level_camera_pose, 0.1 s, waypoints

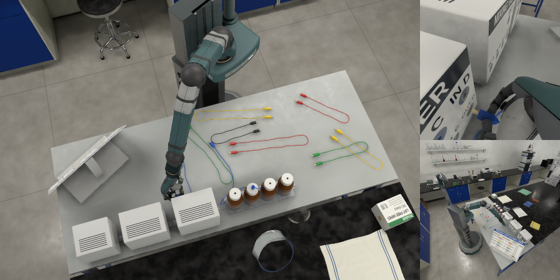R -200 1906 570, 46 81 -37, -89 40 -24, 3, tips 19 34 106, 19 58 107, 6 45 62. Base. Camera 1943, -3 91 41, 100 3 0
R450977392546581463411540476003t500500500i500500500m500500500 B500500500

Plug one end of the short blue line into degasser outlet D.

R451977391546581463411540477000t501509495i500491495
